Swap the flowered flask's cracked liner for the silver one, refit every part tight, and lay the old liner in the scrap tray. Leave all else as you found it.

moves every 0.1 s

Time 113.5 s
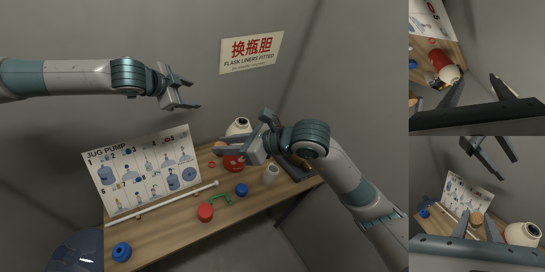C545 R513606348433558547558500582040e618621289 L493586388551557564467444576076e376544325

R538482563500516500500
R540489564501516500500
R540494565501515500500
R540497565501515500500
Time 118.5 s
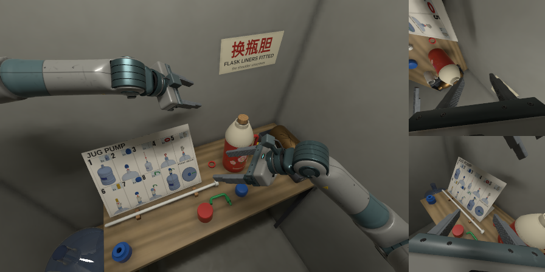C545 R515626336430562535544498590099e626626275 L493586388551557564467444576076e376544325

R486570472499481499500
R489572477499482498500
R491573481499483498500
R492574482499483498500
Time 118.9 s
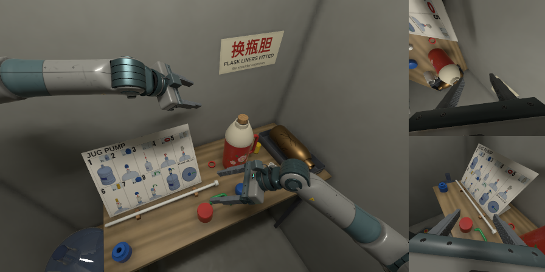C545 R510648329425563520525499597099e626630267 L493586388551557564467444576076e375544325

R492573483499483498500
R493571483499484499500
R494561486500486499500
R496548489500489499500
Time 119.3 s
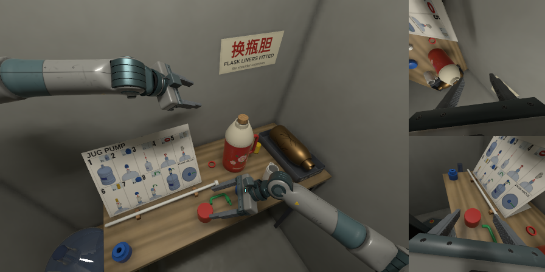C545 R508670324424564506508500600099e623634264 L493586388551557564467444576076e376544325

R498530492
hold
hold
hold
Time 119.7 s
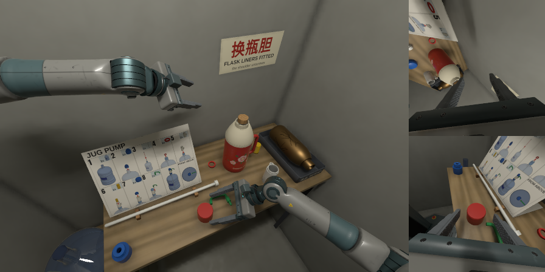C545 R508678322424565502502500600099e622635264 L493586388551557564467444576076e376544325

hold
hold
R493506499
R485514498
R476522498
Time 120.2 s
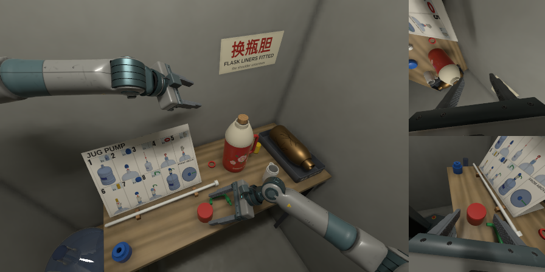C545 R506679322424565502502500600099e620636264 L493586388551557564467444576076e375544325

R472525498
R471524499
R475521499
R483515499
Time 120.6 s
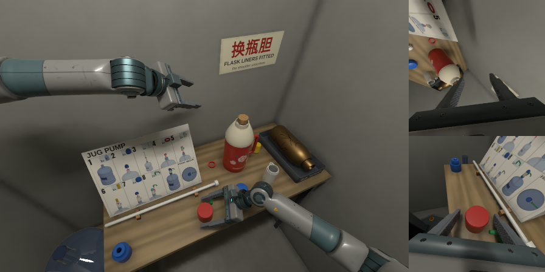C545 R498687322424565501502500600099e613641265 L493586388551557564467444576076e376544325

R491508499
hold
hold
hold
R500499499500500500460
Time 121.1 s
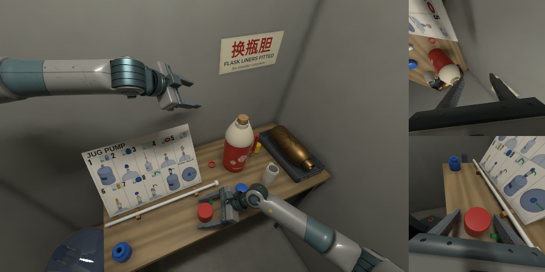C545 R495689322424565502502499600099e611642265 L493586388551557564467444576076e376544325

R500499499500499500460
R500499499500499500460
hold
R500499499500500500500
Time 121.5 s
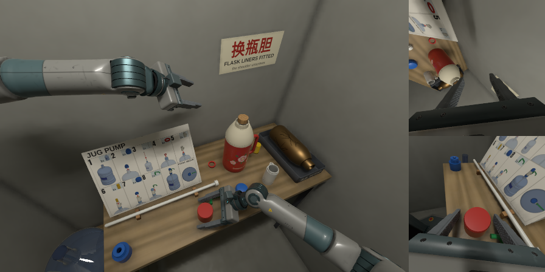C545 R495689322424565501501500600099e611642265 L493586388551557564467444576076e376544325

hold
R500499499500500500460
R500499499500500500460
R501497499500500500490
